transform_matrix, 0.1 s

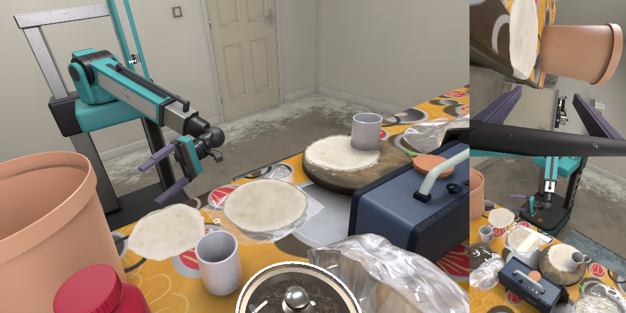R 626 26 816, 38 -92 -10, 1 -11 99, 111. Camera 1330 -21 1246, -79 35 -50, 47 87 -12
matrix: 0.926 0.014 0.377 0.626 0.377 -0.106 -0.920 0.026 0.028 0.994 -0.104 0.816; gripper: 0.111

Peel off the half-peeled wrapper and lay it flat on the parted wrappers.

matrix: 0.929 0.019 0.368 0.625 0.369 -0.043 -0.928 0.029 -0.002 0.999 -0.047 0.806
